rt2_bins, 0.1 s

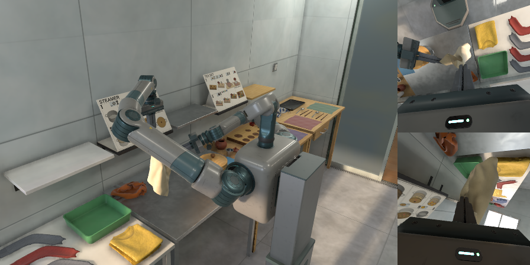R 591 -4 345, 56 72 -40, -82 53 -20, 2. L 600 123 503, -1 -6 -100, 12 99 -6, 2. Base. Camera -455 1052 1126, 58 -71 -40, -77 -64 1

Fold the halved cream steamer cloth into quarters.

0 124 124 131 116 134 126 254 125 128 124 128 128 128 255 128 128 128
